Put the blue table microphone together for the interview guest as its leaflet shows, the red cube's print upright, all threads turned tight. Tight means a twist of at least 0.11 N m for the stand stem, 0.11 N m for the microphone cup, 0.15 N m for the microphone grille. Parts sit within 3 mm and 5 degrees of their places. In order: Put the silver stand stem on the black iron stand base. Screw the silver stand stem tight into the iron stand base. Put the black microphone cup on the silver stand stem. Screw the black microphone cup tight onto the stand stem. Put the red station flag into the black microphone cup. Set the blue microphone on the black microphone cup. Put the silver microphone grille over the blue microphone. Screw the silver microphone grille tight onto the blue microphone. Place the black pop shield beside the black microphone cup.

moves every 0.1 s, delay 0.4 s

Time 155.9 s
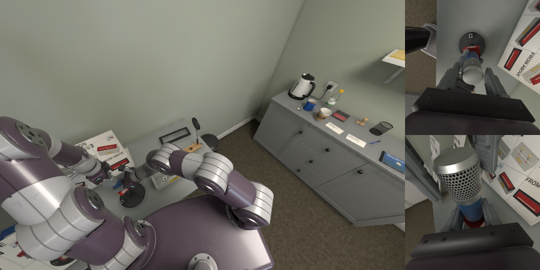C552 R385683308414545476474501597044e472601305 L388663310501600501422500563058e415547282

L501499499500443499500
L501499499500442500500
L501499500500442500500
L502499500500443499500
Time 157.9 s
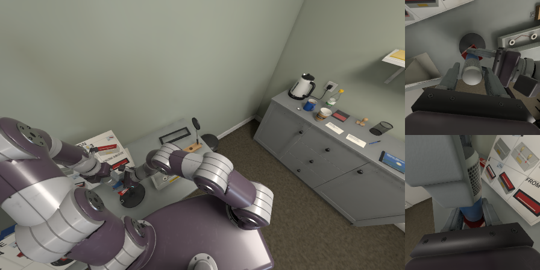C552 R385683308414545476474501597044e472601305 L388663310501600500593499536058e416547282

L501499499500501500460
L501499499500501500460
L501499499500500500460
L502499499500500500490
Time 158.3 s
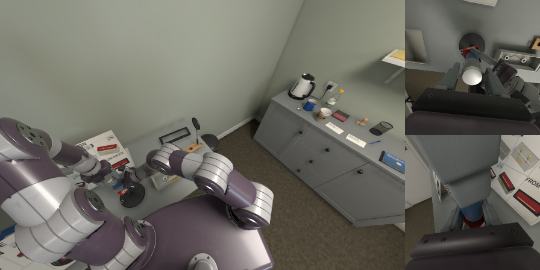C552 R385683308414545476474501597044e472601305 L389663310501600500584499554058e416547282

L502499499500512501490
L502499499500535501490
L501499499500551500500
L501499499500557500500
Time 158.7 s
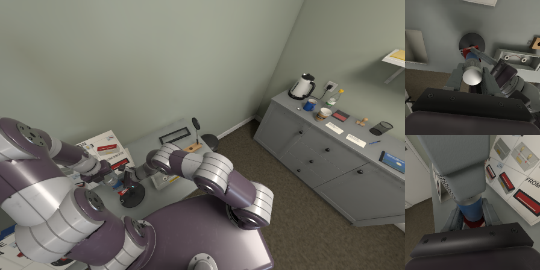C552 R385683308414545476474501597044e472601305 L388663310501600500585499553043e415547282

L501499499500557501500
L501499500501558501500
L500499500501558501500
R501499500500500500500 L500499500501557501500
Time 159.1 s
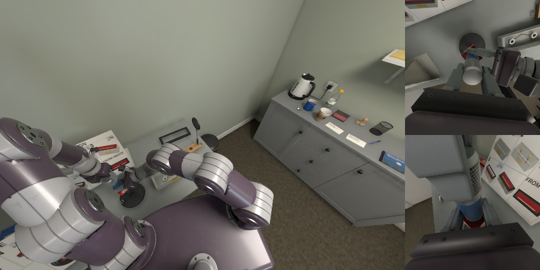C552 R385683308414545476474501597044e472601305 L389663310502600500600498493043e415547282

L500499500501557501500
L500499500501558501500
L501499500501558501500
L501499501501557501500
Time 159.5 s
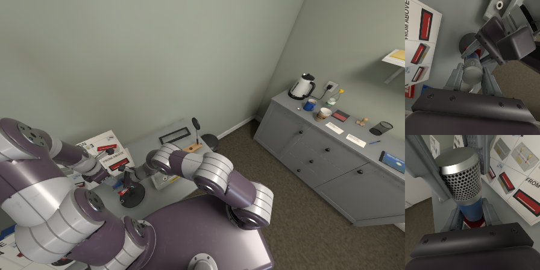C552 R385683308414545476474501597044e472601305 L389663310502600500562499421043e415547282

L501499501502557501500
L500499501502558501500
L501499501502558500500
L501499501502557500500
